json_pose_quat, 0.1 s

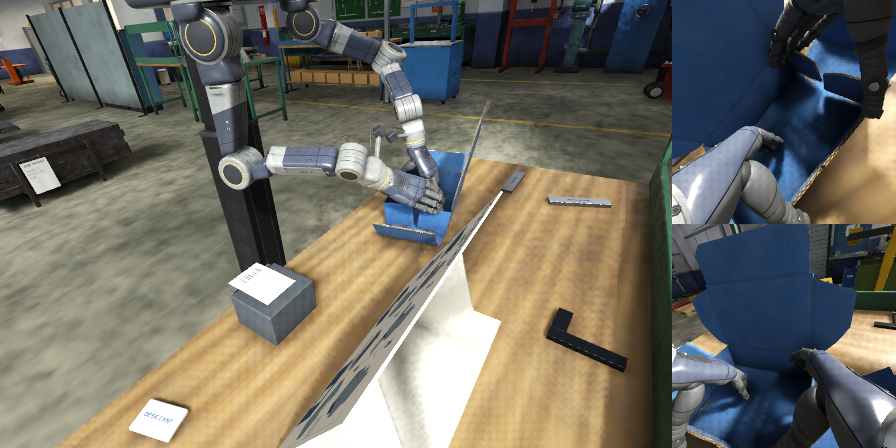R 485 -46 85, 1 69 -72, 100 -6 -4, 96, tips 16 -26 115, 21 120 115, 4 120 116, -12 121 113, -28 116 93. L 453 76 38, -34 12 -93, -89 29 36, 96, tips 16 9 123, 21 -104 125, 4 -106 125, -12 -106 121, -28 -105 102. Base. Camera 639 -867 521, -37 77 -53, 92 39 -8
{"right": {"position": [0.485, -0.046, 0.085], "rotation": [0.269, -0.681, -0.631, -0.257], "gripper": 0.096, "thumb": [0.016, -0.026, 0.115], "index": [0.021, 0.120, 0.115], "middle": [0.004, 0.120, 0.116], "ring": [-0.012, 0.121, 0.113], "little": [-0.028, 0.116, 0.093]}, "left": {"position": [0.453, 0.076, 0.038], "rotation": [0.107, 0.577, -0.796, -0.151], "gripper": 0.096, "thumb": [0.016, 0.009, 0.123], "index": [0.021, -0.104, 0.125], "middle": [0.004, -0.106, 0.125], "ring": [-0.012, -0.106, 0.121], "little": [-0.028, -0.105, 0.102]}, "base": [0.000, 0.000, 0.000]}

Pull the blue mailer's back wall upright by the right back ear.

{"right": {"position": [0.479, -0.045, 0.079], "rotation": [0.273, -0.681, -0.629, -0.254], "thumb": [0.015, -0.026, 0.115], "ring": [-0.015, 0.117, 0.115], "little": [-0.028, 0.118, 0.093]}, "left": {"position": [0.451, 0.079, 0.027], "rotation": [0.124, 0.573, -0.792, -0.169], "thumb": [0.015, 0.008, 0.123], "index": [0.021, -0.106, 0.124], "middle": [0.004, -0.126, 0.121]}}
